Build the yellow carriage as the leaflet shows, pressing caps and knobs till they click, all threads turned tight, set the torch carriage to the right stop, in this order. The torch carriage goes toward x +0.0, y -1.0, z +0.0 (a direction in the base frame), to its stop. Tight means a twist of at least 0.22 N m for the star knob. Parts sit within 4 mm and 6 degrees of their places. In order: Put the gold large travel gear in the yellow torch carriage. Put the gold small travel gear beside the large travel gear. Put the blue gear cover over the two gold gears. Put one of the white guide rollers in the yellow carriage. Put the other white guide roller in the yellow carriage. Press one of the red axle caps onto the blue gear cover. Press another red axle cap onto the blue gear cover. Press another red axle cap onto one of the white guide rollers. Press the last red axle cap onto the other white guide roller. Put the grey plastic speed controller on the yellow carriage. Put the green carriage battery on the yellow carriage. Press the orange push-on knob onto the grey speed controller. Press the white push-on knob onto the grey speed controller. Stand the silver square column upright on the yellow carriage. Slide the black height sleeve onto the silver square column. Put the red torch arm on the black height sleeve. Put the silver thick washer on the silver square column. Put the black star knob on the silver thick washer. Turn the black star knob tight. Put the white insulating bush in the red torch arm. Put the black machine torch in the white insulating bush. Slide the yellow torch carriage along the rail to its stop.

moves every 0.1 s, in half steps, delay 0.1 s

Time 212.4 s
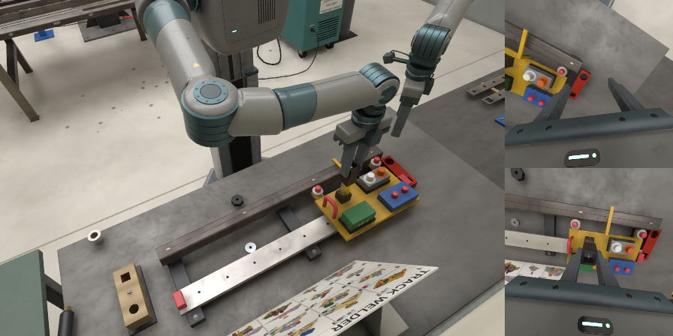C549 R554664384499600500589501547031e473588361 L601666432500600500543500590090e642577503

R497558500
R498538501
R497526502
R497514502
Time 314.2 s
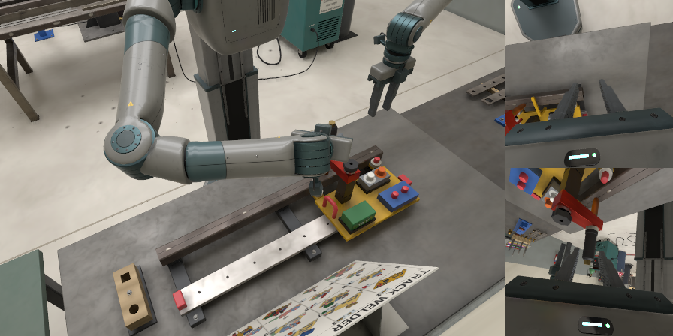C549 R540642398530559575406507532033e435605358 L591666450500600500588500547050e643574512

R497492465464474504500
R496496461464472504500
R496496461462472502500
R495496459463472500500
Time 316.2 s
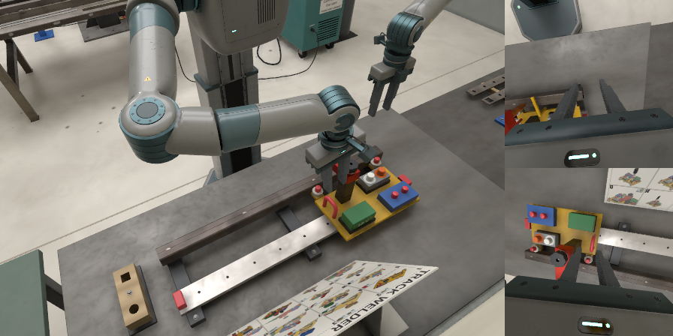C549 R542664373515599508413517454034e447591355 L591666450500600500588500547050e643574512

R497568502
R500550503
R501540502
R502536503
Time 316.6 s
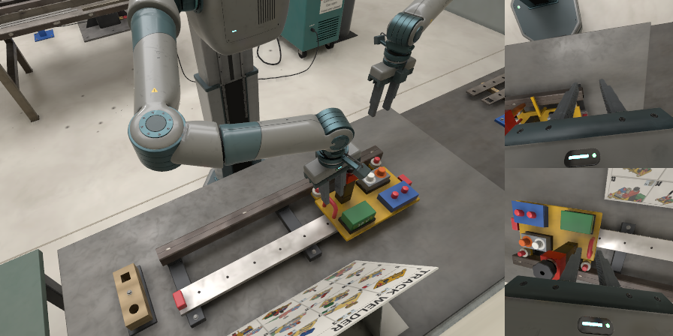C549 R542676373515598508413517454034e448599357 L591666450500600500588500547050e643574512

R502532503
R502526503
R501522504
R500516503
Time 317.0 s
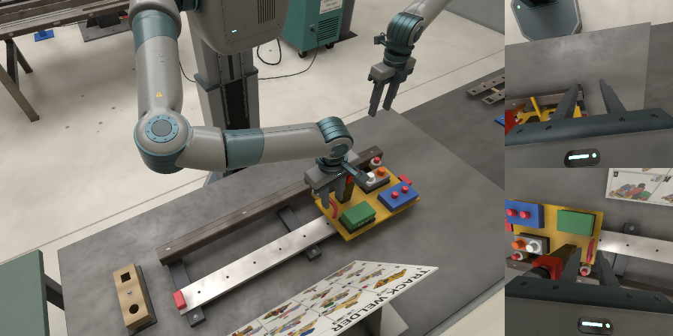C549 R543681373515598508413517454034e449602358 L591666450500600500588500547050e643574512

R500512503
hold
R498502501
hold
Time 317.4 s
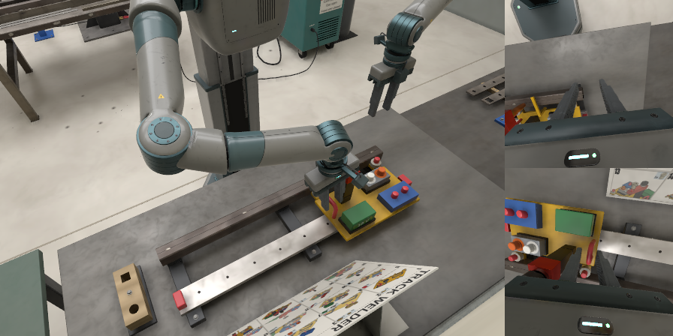C549 R543684374515598508413517454034e449604359 L591666450500600500588500547050e643574512

R498498501500500500466
hold
hold
hold
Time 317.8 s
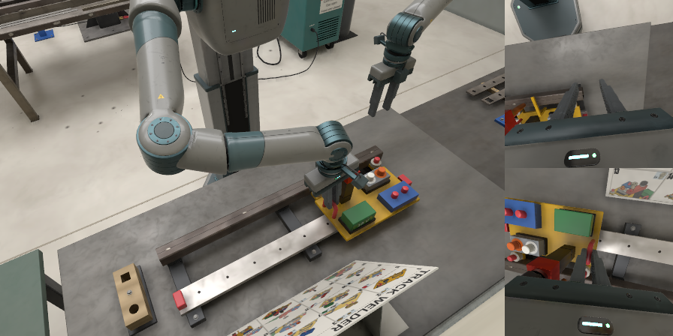C549 R543684373515599508413517454012e449604359 L591666450500600500588500547050e643574512

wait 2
R489496495e493496497
R476496490e479494495
R452496478e457490491
R427496464
R403498451
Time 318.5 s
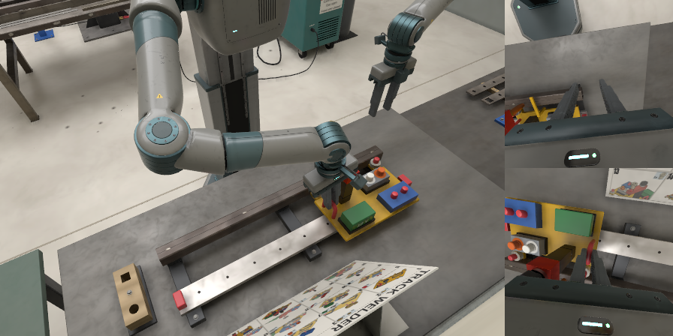C549 R541684372516598508413518453012e444603358 L592666450500600500588500548050e644574512

R390498443
R384498441
R385498442
R388498443
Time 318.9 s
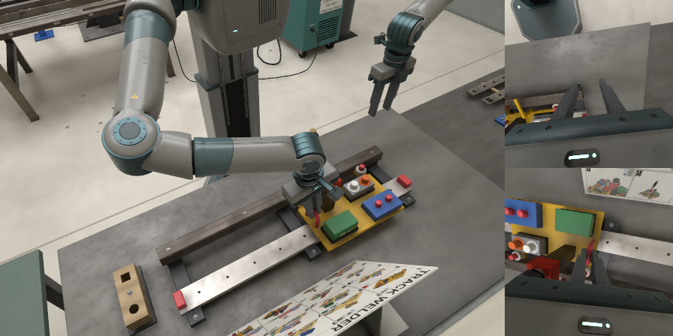C549 R527684365517598509414519453012e432602357 L591666450500600500588500547050e643574511

R388498443
R388498443e414478507
R385498442e415474509
R384498441
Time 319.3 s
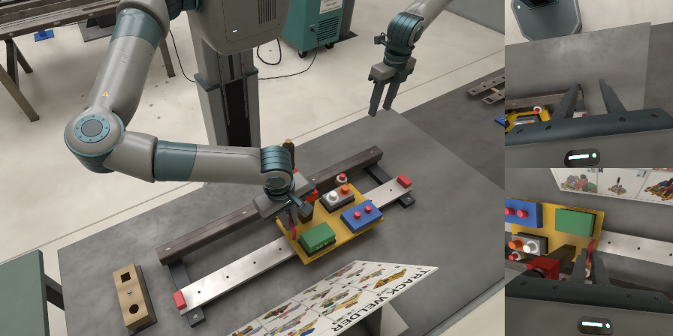C549 R509684355517598509414519453012e412598358 L591666450500600500588500547050e643574512

R384498441
R384498441
R384498441
R386498441
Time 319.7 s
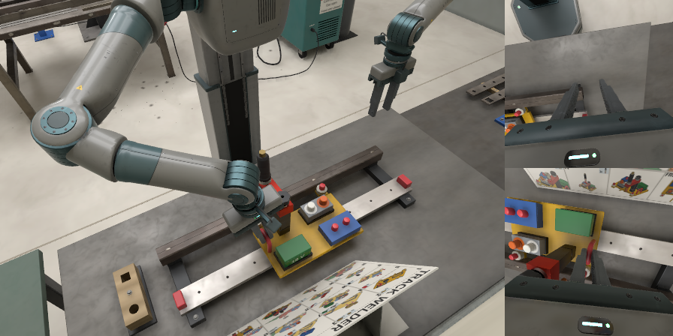C549 R492684346517598509414519453012e399595361 L591666450500600500588500547050e643574512

R386498441
R386498441
R384498441
R384498441
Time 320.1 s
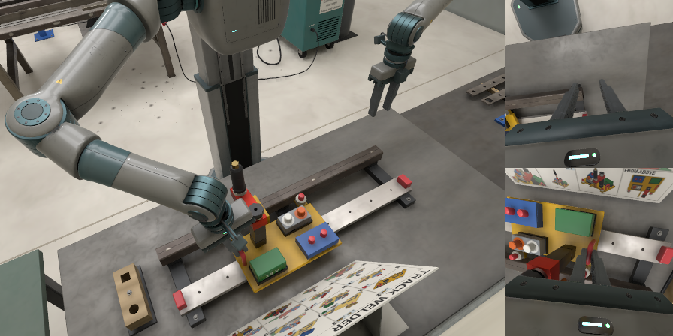C549 R478684339517598509414519453012e390594364 L591666450500600500588500547050e643574512

R384498441
R386498441e457478519
R390498443e463480517
R402498449
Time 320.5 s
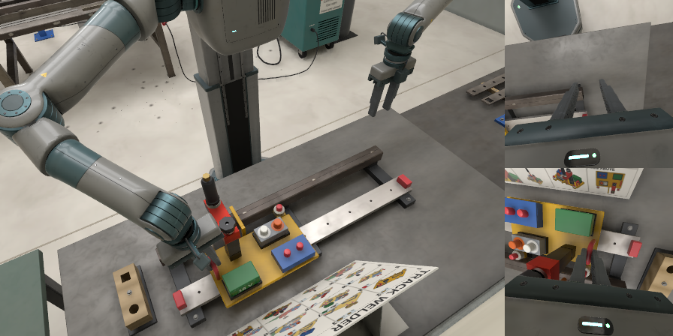C549 R459684329517598509414519453012e380590369 L591666450500600500588500547050e643575512

R418498458
R438498468
R455498478
R466498483
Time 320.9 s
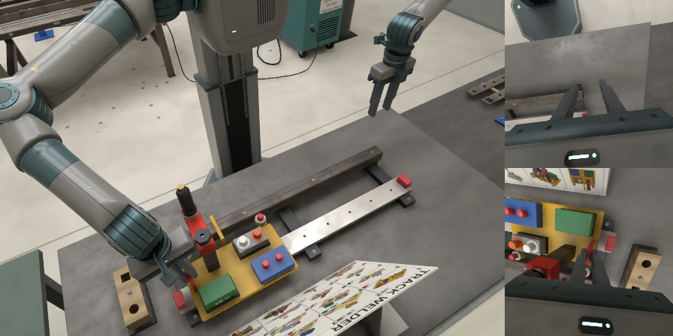C549 R448684323516598509414519453012e376589371 L591666450500600500588500547050e643575512

R472498485
R477498489
hold
hold
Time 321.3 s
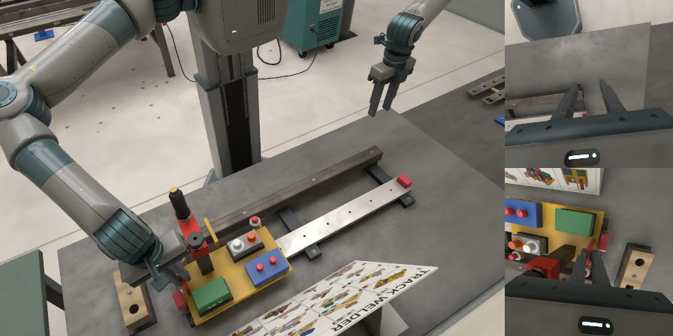C549 R446684322516598509414519453012e376589371 L591666450500600500588500547050e643575512

hold
R489500495
R495500496
R496500498
R496500498498502501522
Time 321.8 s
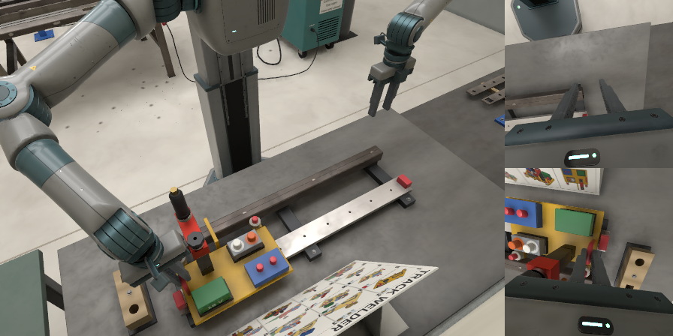C549 R446684322516598509413518453012e376589371 L591666450500600500588500547050e643575512

hold
hold
R500496503
R500492503
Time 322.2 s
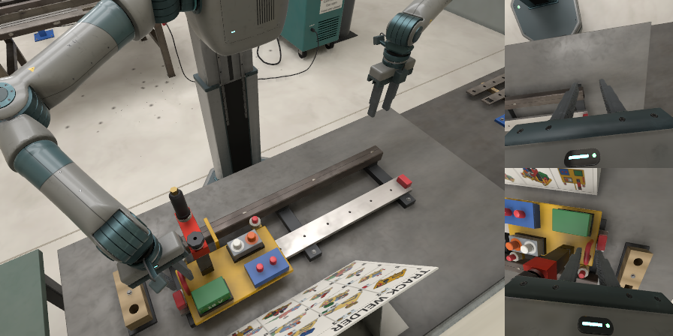C549 R445684321516598508413518454034e375589371 L590666449500600500588500547050e643575512

R498480501
R494464499
R492442499
R488422497
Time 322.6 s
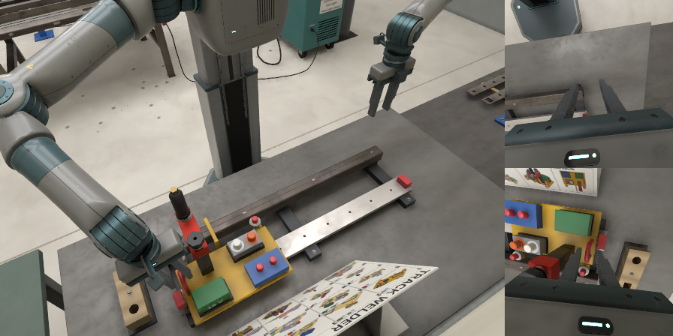C549 R444679321516598508413518454034e374587371 L591666450500600500588500547050e643575512

R471408491
R453402487500500500536
R441408483
R438418483
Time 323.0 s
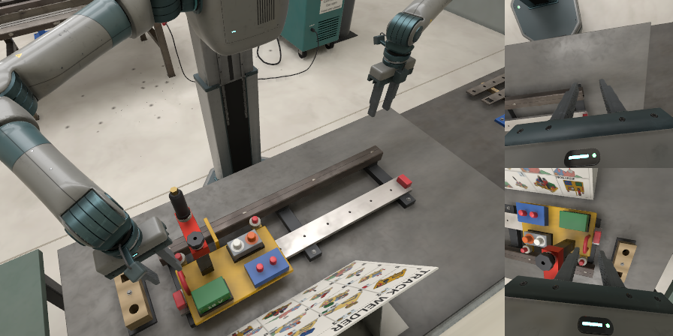C549 R438664319516598508413518454070e369582374 L591666450500600500588500547050e643575512

R450436484
R463452490
R478472494
hold
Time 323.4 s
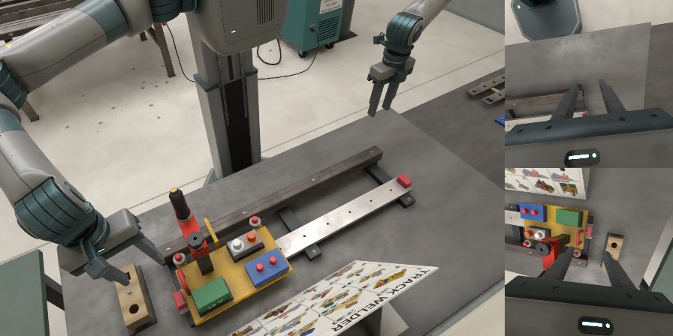C549 R431655316516598508413518454070e366579376 L591666450500600500588500547050e643575512

R497494502
hold
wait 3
R502498503
hold
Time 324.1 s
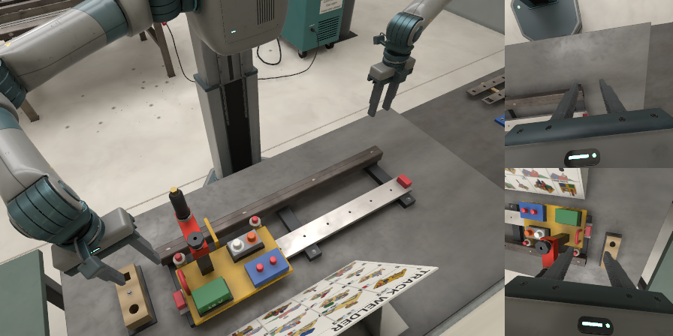C549 R430654316516598508413518454070e366579376 L591666450500600500588500547050e643575512

hold
R502496503
hold
hold
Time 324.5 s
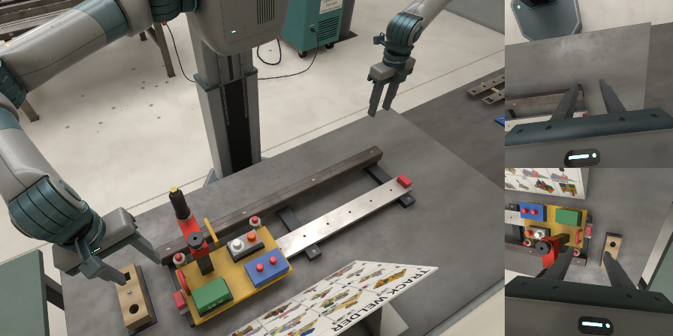C549 R431654316516598508413518454070e366579376 L591666450500600500588500547050e643575512

hold
hold
R500498503
hold
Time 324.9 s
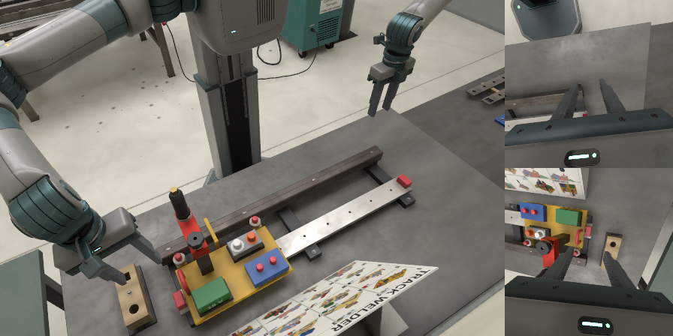C549 R431654316516598508413518454070e366579376 L591666450500600500588500547050e643575512

done
